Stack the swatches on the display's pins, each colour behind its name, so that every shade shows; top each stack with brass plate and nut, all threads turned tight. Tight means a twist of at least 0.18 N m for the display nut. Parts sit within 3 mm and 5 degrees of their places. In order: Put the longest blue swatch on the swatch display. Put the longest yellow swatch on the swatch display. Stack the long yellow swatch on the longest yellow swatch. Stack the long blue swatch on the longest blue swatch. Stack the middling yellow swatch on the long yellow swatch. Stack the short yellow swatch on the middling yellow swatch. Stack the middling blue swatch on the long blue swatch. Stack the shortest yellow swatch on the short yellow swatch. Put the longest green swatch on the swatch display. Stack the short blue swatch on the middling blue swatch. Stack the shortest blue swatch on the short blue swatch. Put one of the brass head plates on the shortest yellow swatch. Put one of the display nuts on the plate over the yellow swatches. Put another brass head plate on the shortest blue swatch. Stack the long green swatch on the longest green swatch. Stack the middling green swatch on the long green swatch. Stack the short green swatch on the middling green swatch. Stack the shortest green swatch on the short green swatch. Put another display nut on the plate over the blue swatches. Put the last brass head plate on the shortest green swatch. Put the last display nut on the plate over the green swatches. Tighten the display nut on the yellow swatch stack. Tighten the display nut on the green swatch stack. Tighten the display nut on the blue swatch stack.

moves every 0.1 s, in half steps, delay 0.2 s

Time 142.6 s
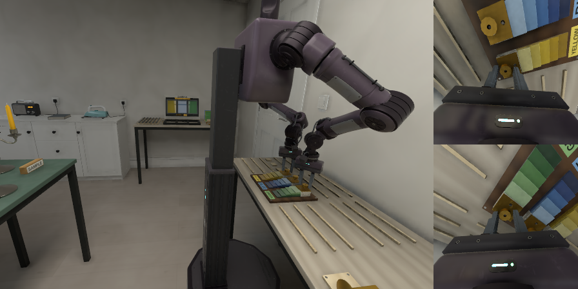C515 R606602459500600500415500553032e617506390 L599602501500600500401500512032e575513569

R498498499500382500500 L498498499500382500500
R498498499500384500500e530462528 L500498500500384500500
R497498501500384500500 L498500499500384500500
R498498499498382499500 L498500499500382500500
R498498499500390500481 L497498501500390500481
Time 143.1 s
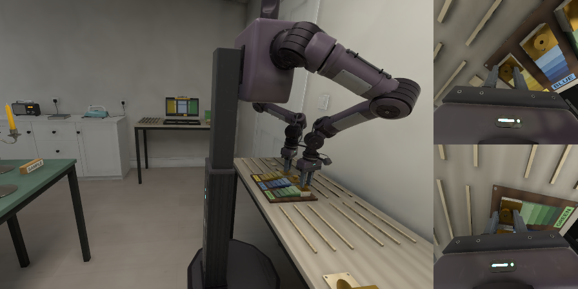C515 R606602459500600500415500447032e624497396 L599602501500600500445500416032e567519568

R500500500500432500500 L497498501500432500500
R498500499
hold
L499500502503500499500
R499498502500500500500
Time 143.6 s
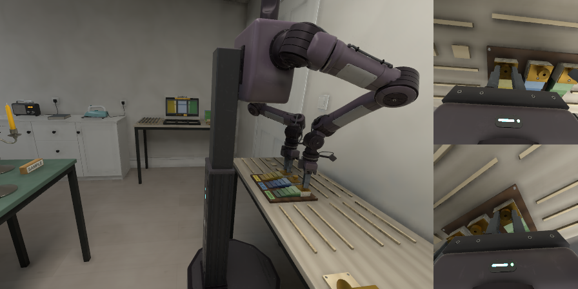C515 R606602459500600500474500403025e628490402 L599602501500600499517499402024e560523565

hold
hold
R499498502500550500500 L499500502500550500500
R499498502500600500500 L499500502500600500500e534476514
R499498502501616498500 L499500502500616500500
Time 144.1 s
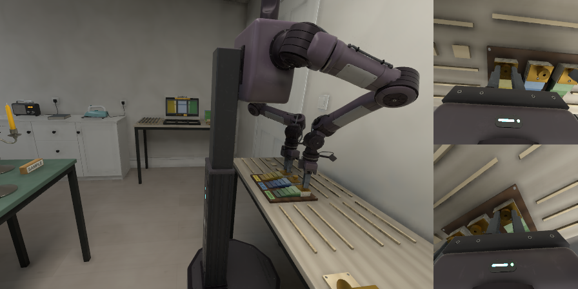C515 R606602459500600500470500405025e628490402 L599602501500600500513500401023e561523565

R499498502503618499500 L499500502500618500500
R499498502503618499500 L499500502501618498500
R497498501500616500500 L499500502501618498500
R497498501500618500500 L499500502500618500500
R497498501500618500500 L499500502500616500500e536474506
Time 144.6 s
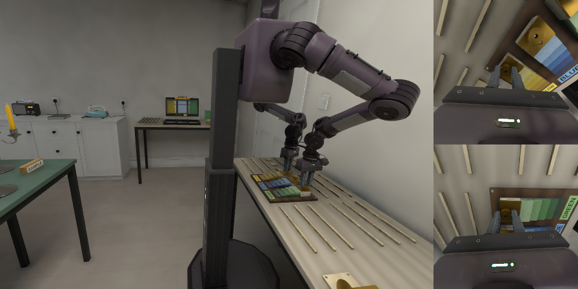C515 R606602459500600500401500484025e622499394 L599602501500600500417500444023e569517568

R497498501501616498500 L497500501501618498500
R497498501501616498500 L497500501501618498500
R497498501500618500500 L497500501501618498500
R497498501500618500500 L497500501500618500500
R497498501500618500500 L497500501500618500500
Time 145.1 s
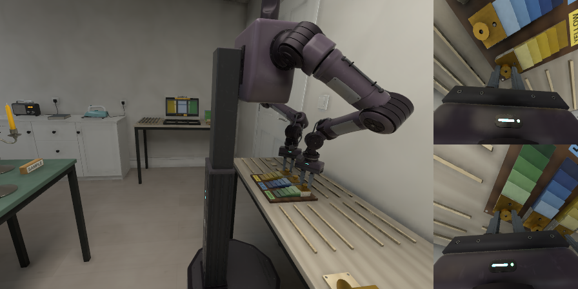C515 R606602459500600500442500581025e615507389 L599602501500600500413500549023e577511570

R496498502500616500500 L497500501500616500500e533470496
R496498502501616498500 L497498501500616500500
R496498502501616498500 L497498501500618500500
R496498502502618501500 L497498501500618500500
R496498502502618501500 L497498501500618500500
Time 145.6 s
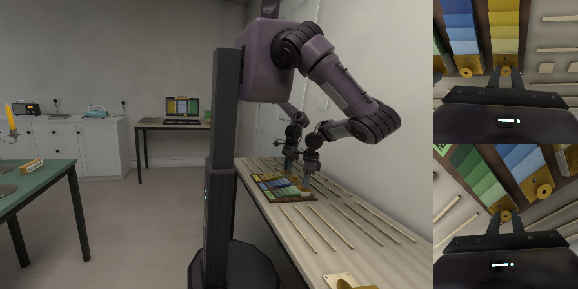C515 R606602459501600499547500588025e607515387 L599602501500600500506500600023e585504569

R496498502503616499500 L496498502500616500500e535466489
R498498503501616498500 L496498502500616500500
R498498503500616500500 L496498502500616500500
R498498503500618500500 L496498502500618500500
R498498503500618500500 L498498503500618500500
